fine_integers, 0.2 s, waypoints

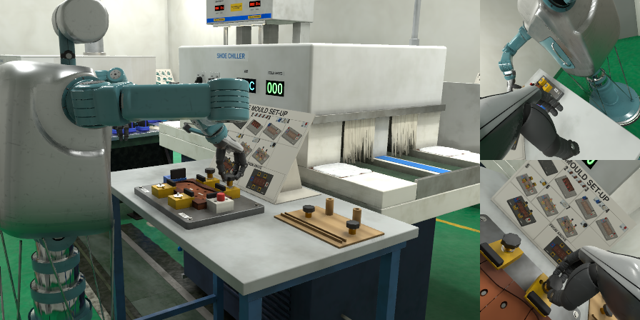R 480 -161 85, -1 1 -100, 100 7 -1, 23, tips 15 28 124, 24 67 125, 6 65 124. L 315 321 153, 0 0 -100, 18 98 0, 64, tips 15 -7 124, 21 -87 126, 4 -86 125. Base. Camera -230 -1279 442, 54 81 -23, 83 -55 1
47971,-16147,8543,-21376,-22876,47,2316,1457,2774,12354,2388,6700,12521,554,6478,12434,31542,32069,15293,-2766,-31268,10,6439,1498,-694,12438,2114,-8662,12575,389,-8605,12524,0,0,0

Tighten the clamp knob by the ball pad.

47895,-15963,8632,-26564,-16723,-19,977,1357,2774,12354,2388,6800,12521,554,6578,12434,31519,32080,15303,-2765,-31270,16,6458,1504,-693,12439,2116,-8698,12575,395,-8574,12526,14,11,4
